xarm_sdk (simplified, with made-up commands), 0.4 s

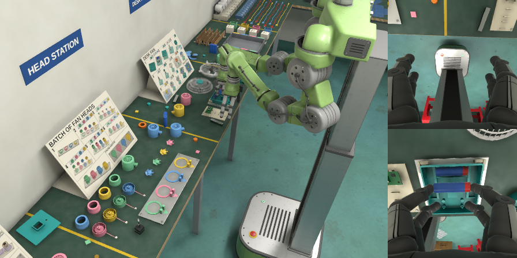R 526 -332 62, 0 0 -100, -1 -100 0, 61, tips 18 -39 147, 18 39 147, -18 32 146, -18 -31 146. L 389 5 211, 0 0 -100, 0 -100 0, 126, tips 18 74 147, 18 -74 147, -18 -74 147, -18 74 147. Base. Camera 72 1331 1197, 27 -72 -64, -93 -37 3
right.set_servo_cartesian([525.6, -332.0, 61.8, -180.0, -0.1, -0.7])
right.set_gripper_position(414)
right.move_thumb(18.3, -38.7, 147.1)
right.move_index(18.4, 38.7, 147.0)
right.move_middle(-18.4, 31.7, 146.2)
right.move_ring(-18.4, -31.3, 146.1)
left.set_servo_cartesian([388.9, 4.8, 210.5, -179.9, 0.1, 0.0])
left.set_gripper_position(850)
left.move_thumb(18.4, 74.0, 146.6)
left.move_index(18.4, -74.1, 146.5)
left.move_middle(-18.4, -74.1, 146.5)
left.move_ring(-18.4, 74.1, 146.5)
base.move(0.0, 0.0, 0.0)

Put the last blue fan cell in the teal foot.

right.set_servo_cartesian([526.8, -332.1, 39.8, -179.9, 0.0, -0.2])
right.set_gripper_position(309)
right.move_thumb(18.3, -32.9, 146.0)
right.move_index(18.4, 30.4, 145.9)
right.move_middle(-18.4, 29.7, 146.2)
right.move_ring(-18.4, -31.2, 146.1)
left.set_servo_cartesian([389.1, 4.5, 210.5, -180.0, 0.1, 0.0])
base.move(0.0, -0.1, 0.0)
